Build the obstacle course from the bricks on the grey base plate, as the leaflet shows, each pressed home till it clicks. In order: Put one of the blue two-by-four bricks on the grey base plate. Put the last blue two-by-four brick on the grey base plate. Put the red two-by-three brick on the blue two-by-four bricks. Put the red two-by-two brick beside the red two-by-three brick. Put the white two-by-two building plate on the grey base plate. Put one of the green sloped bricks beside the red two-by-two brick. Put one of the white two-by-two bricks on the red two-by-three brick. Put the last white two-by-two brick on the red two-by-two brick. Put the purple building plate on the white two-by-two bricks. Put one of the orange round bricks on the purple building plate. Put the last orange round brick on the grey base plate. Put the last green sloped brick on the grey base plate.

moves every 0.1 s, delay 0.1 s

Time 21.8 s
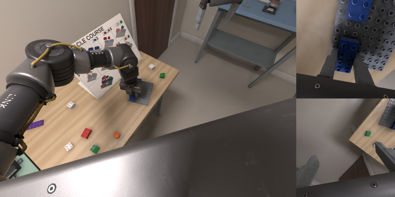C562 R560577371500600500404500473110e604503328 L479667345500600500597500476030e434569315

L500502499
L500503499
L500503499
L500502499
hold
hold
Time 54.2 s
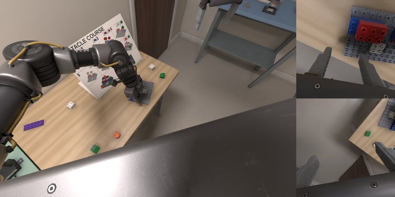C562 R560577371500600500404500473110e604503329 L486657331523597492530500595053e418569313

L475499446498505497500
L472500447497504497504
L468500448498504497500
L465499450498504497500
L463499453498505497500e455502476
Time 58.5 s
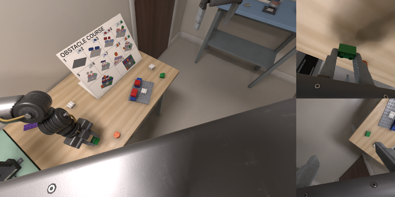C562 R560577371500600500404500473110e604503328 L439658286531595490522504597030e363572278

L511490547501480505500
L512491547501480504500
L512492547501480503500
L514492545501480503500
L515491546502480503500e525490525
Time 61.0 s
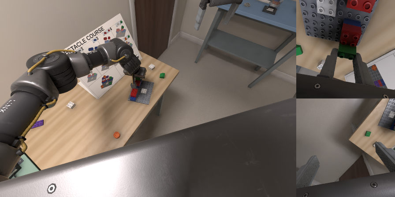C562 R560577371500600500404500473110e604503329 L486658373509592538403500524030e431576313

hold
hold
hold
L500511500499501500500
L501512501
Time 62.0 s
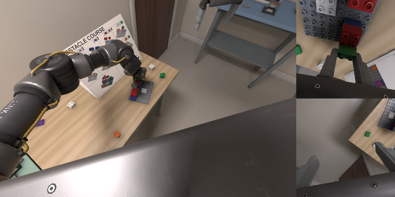C561 R560576371500600500404500473110e604503330 L486659375509591539403499523030e432577314

hold
hold
hold
hold
L500513496503501499500
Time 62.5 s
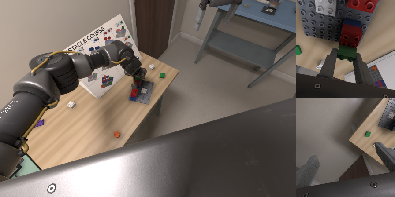C562 R560577371500600500404500473110e604503329 L486662374509592538403500524030e433578313

L499500496509501497500
L499499494512501496500
L499500493512501496500
L499501494
L499503496503501499500
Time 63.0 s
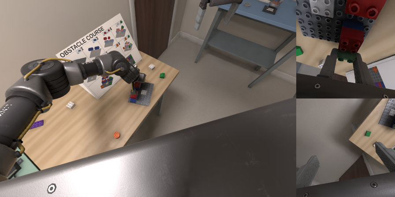C562 R560577371500600500404500473110e604503328 L486662371513584553403500524030e422582310

L500504498
L500505498
hold
hold
L500506499
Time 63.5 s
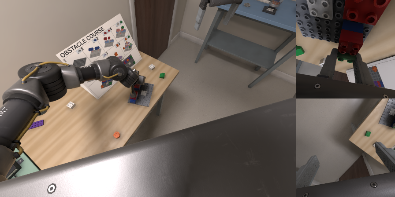C562 R560577371500600500404500473110e604503329 L486663371514583555403500525030e421582309

L500508500500500500500
L501509504506500499500
L502509508512500497500
L502508511515500496500e492511494
L501507511515500497500e497507496
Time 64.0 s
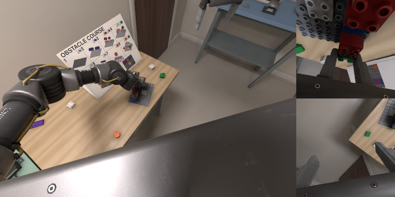C562 R560577371500600500404500473110e604503329 L486663373516575565403500524030e418585308

L500508508511500498500
hold
L499511504
L499512502
L499513501
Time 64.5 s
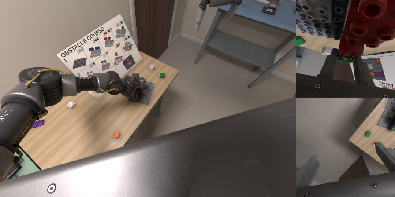C561 R560577371500600500404500473110e604503330 L487662375517565574403499524030e417586308

hold
hold
L499515501
L499517501
L499519501
L499521501
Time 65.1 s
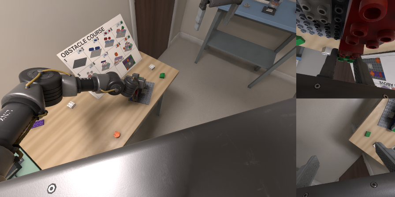C561 R560577371500600500404500473110e604503330 L487663375518565574403499524030e417587309

L499523501497501501500
L499524500
L499525500
hold
hold
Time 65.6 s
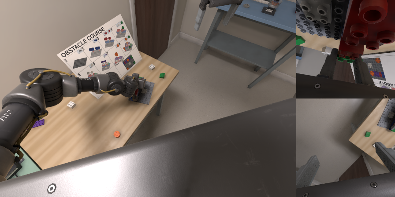C561 R560577371500600500404500473110e604503331 L487663376518564575403499524030e417587309

L499517500
L500511499
L500510498
L500509497
L500509497498501501500
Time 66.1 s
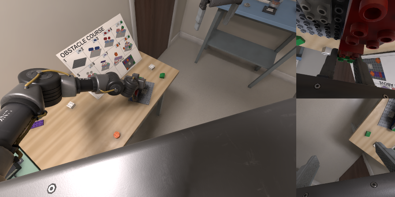C562 R560577371500600500404500473110e604503329 L487662374518565574403499524030e417587307

L500510497
L500511496
L499512496
Le503502500
L499513496
hold
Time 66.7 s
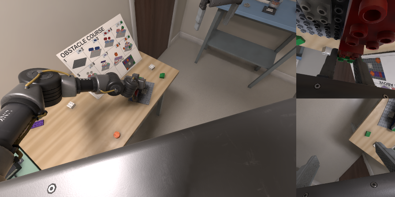C562 R560577371500600500404500473110e604503329 L487662374518564574403499524030e417586308

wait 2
L499511496
L499510495
hold
L499509494497502501500
L499509494
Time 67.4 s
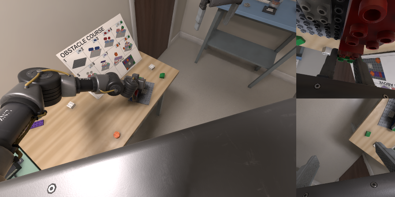C562 R560577371500600500404500473110e604503329 L487662374518565574403499524030e416586307

L499510495
L499511495
L499512495
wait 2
L499511496
L499510495
L499509494
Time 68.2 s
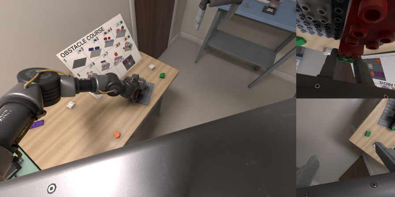C562 R560577371500600500404500473110e604503329 L487662373518565574403499525030e416586307

L499509494
L499509494498501501500
L499510495
L499511495
L499512495
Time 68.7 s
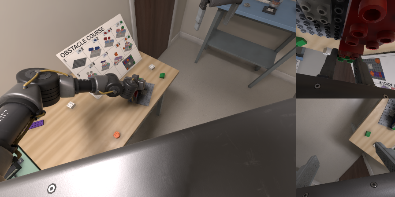C562 R560577371500600500404500473110e604503329 L487662372519564574403499525030e415586307

hold
L499513495
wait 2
L499510495
L499507495497501501515
hold
L499507497498501501500
hold
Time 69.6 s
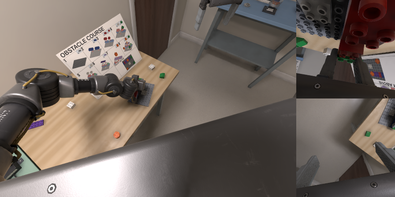C562 R560577371500600500404500473110e604503329 L486663371519566573403499526039e415587306

hold
L500499500
L500499500499500500500
L500499500493500502500e504495503
L499499500487500503500
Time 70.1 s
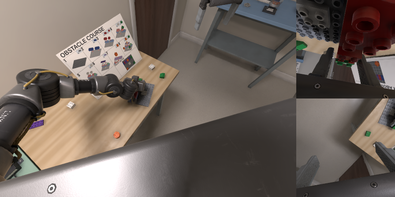C562 R560577371500600500404500473110e604503329 L486664371519567572403499526045e416586307

L500498499482500504500
L500500498480500505500
L500500498479500505500
L499500498479499505500
L499500499479499505500
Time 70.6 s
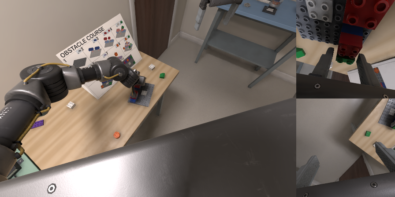C562 R560577371500600500404500473110e604503329 L486664370513587548404500526045e426582310

L500501499481499505500
L500501498484500505500
L500501498488500504500
L500499499493500502500
hold
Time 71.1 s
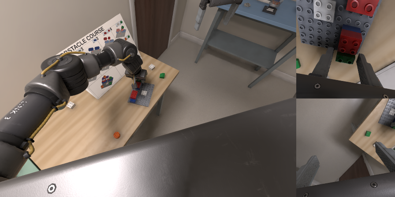C562 R560577371500600500404500473110e604503328 L486664370506597522403500525045e443577312

L499500500
hold
hold
L501497501501499500500
L501494502503498500460
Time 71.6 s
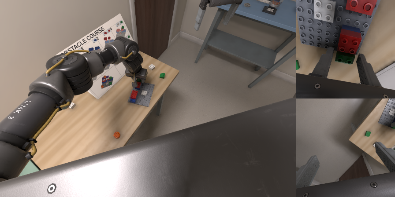C562 R560577371500600500404500473110e604503329 L486664370506598521403500525045e443577312

L501495502503499500460
L500498501501500500460
L500500500500500500469
hold
hold
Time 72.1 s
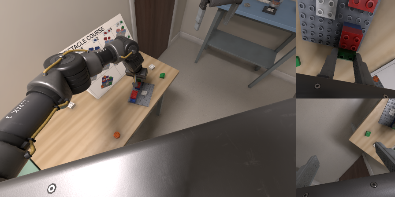C562 R560577371500600500404500473110e604503329 L486662370506597524403500524030e442576313

hold
hold
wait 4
L500499499
L499499497500501500500
hold
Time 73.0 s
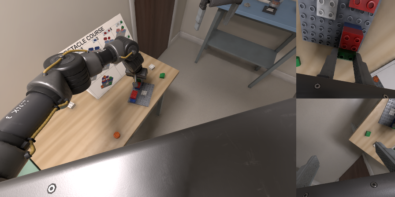C562 R560577371500600500404500473110e604503329 L486662370506597524403500524030e441576313

hold
L500502499
L500503499
hold
hold
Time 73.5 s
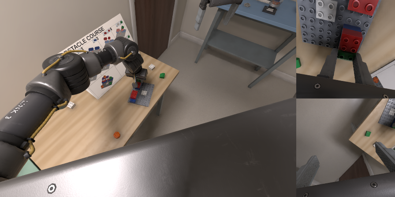C562 R560577371500600500404500473110e604503329 L486663370506597524403500525030e441577313

L499503499
L499505499
L499507499499500500500
L499509499
L500509499
L500510499
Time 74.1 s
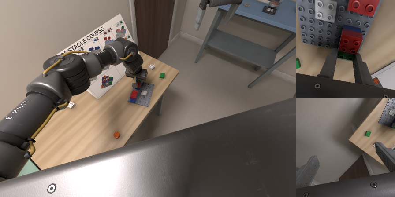C562 R560577371500600500404500473110e604503329 L486664370506597524403500525030e441577313

hold
hold
hold
L499505499e502498501
L499501499499500500516
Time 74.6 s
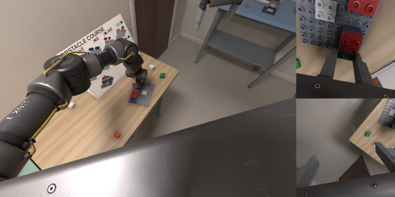C562 R560577371500600500404500473110e604503329 L486663370506597524403500525030e441577313

L499500499
hold
hold
L500496499
L500487500
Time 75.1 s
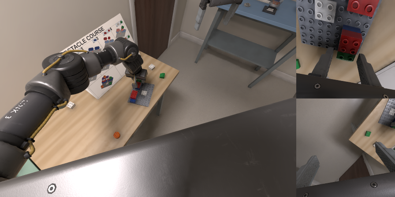C562 R560577371500600500404500473110e604503329 L486663369506597523403500525046e441576313

L498477498
L487474487499501501500
L475478473497502501504
L465486464497503501500e449491499
L461493459497503501506e448486497
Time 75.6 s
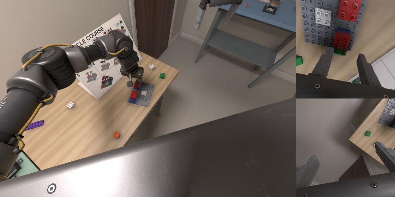C562 R560577371500600500404500473110e604503328 L478653361505598521404499527050e426571313

L459499456496503502500e450481495
L459502456495503502500e453484492
L458503457495503501500e453491488
L456503460495503501504
L451503465496503501500e455492483
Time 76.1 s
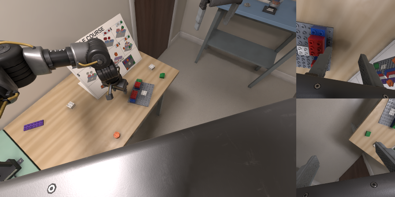C562 R560577371500600500404500473110e604503328 L455653338504599515405499532056e401565309

L449504470496503502500e456487482
L446503475496503502500e458486480
L445503481496503501500
L444502488496503501500
L443503493496503501500
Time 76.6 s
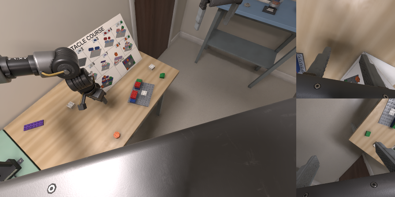C562 R560577371500600500404500473110e604503329 L431654329502600509407499537056e380561298

L442502498496503501500
L442503501496503501500
L443503503496503501500e479492481
L444504504497503502500
L448505504497502502500
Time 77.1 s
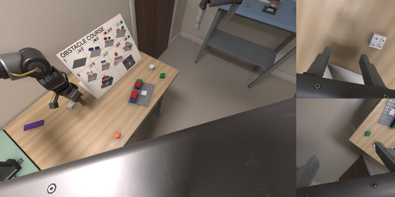C562 R560577371500600500404500473110e604503329 L400656330501600502409500543056e367558287

L453508503497502501500
L469512502
L484514500499501501500
L496510500
hold
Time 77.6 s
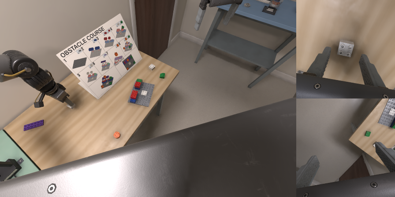C562 R560577371500600500404500473110e604503329 L389661330500600499410500544056e366560284

L501500500500500500500
hold
hold
L500508500
L501516500
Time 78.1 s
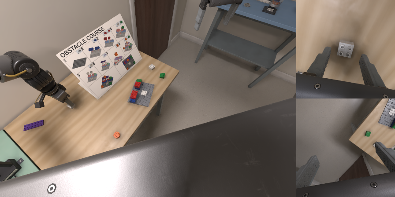C562 R560577371500600500404500473110e604503329 L389663330500600499410500544056e366561285

L501520500501500500500
L501518501
L500513500
L500508500
L500503500
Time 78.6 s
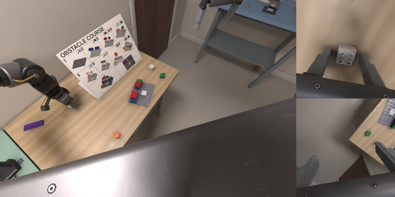C562 R560577371500600500404500473110e604503329 L389670331500600500410500544056e367566285

hold
hold
L500500500500500500460
L500500500500500500460
L500500499500500500460
L500500499500500500460
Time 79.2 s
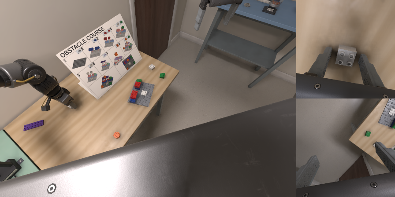C562 R560577371500600500404500473110e604503329 L389670331500600500410500544032e367566285

L500500500500500500468
L500500500
hold
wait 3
L502488500500499500500e499489502
L508477499
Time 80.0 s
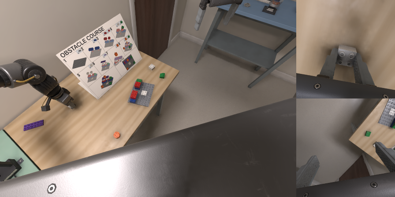C562 R560577371500600500404500473110e604503329 L389669330500600500410500544030e367565285

L525473498500498500500
L544478495499497500500
L556483495499497500500
L559488495500496500500
L561491496500496500500e528501525
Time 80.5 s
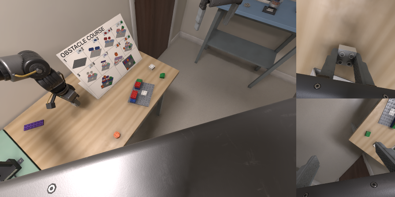C562 R560577371500600500404500473110e604503329 L407659329500600500408500540030e372561291

L560492498500497500500e532499527
L560491502500497499500e538499529
L560491505500496499500
L561491510499496499500e549495530
L558492513499497500500e553489529
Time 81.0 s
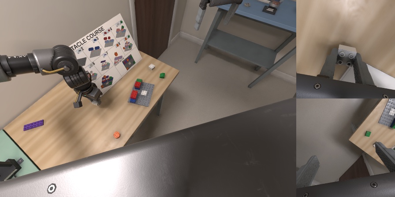C562 R560577371500600500404500473110e604503329 L437655329500600500406500534030e391560305

L557491519500497500500e554491525
L556492522501497500500e555496521
L556493524501496500500e556498517
L554495524501496500500e558499514
L550500523500497499500
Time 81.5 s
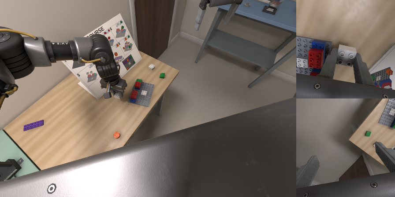C562 R560577371500600500404500473110e604503328 L466651339500600500404500528030e419557315

L543508520500497499500
L527515513
L510519505
L500514500501500500500
hold
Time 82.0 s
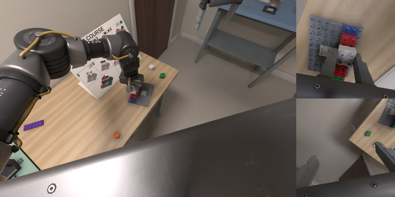C562 R560577371500600500404500473110e604503328 L480657346500600500403500525030e434563316

hold
hold
hold
L500501500
hold
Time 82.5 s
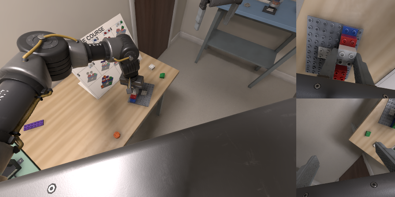C562 R560577371500600500404500473110e604503329 L480657346500600500403500525030e434563316

L499503500
L500503501
hold
hold
L500501500
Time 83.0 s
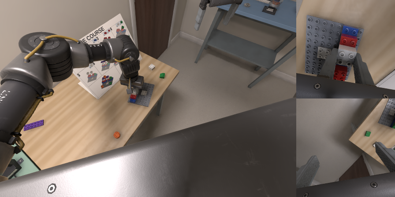C562 R560577371500600500404500473110e604503329 L480658347500600500403500525030e434564316

hold
hold
L500503500
L500505500
L500506500
L500508500499500500500
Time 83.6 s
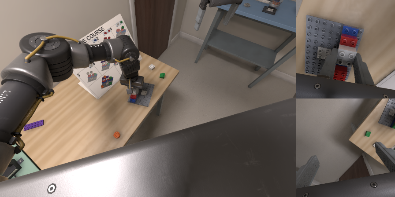C562 R560577371500600500404500473110e604503329 L480659347500600500403500525030e435564316

L500508500
L500509500
hold
hold
hold
L500504500500500500500
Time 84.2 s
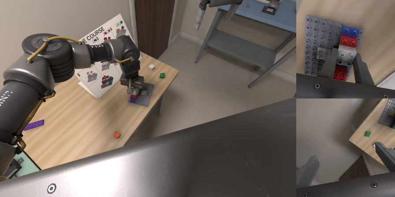C562 R560577371500600500404500473110e604503329 L480659347500600500403500525030e435565316

L500500500500500500516
hold
L500499500
L500499499
R499501499 L500497499
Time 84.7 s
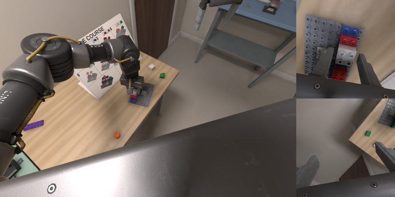C562 R560577371500600500404500473110e604503328 L480659346500600500403500524046e435564315

R493510503e493498503 L499487499
R486521509500499500488e485497507 L496476499500501500500
R477532514501496501500e481505513 L480473495500505500500
R471540517502493502481e480516519 L462478488500508500503e456475499
R467546519503491503500 L448486483500511500500e445478494
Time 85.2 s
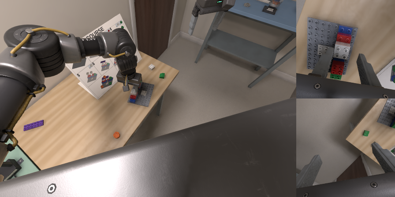C562 R552589375499600501405499468087e596505334 L473649344500600500405500530049e425557316

R466546519503491503489 L444493481500511499500e444484491
R467547519504490503500e478533523 L442498480500512500500
R468547520504490503488e478538522 L443500480499512500504
R468548520504490503500 L444500480499512500500
R468547520504491503494 L444500481499511500500
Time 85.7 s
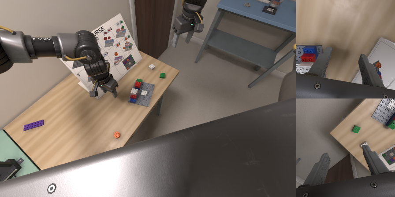C562 R536612385494600505412497453064e585521345 L445647335500600500413500549053e397551309

R467547519504491502500 L443501480500511500500
R466547519504491502500 L442501480500511500503e454493471
R467547520504490502500 L442501480500511500500
R468547520504490502500 L443501481500511500500
R469548520505490502500 L443501481500512500500
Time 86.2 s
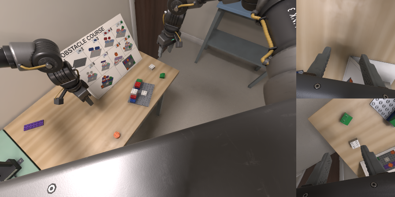C562 R520636395490599509421497439058e568538351 L417648325501600501424500565056e374548294

R468548519505491502500 L444501481500512500500
R471546518505491502500 L442501480500511501500e467492463
R474542516504492502500 L443500480500511500500
R484534511503494502500 L443500480500511500500
R492525505503496501500 L444500480500512500500
